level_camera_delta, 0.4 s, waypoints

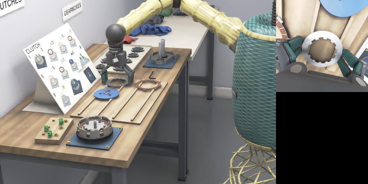R -119 777 1953, 0 100 0, -96 0 29, 112. Base. Camera 793, -1 39 92, 100 3 0

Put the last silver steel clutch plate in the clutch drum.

R500500500500500500487 B500500500
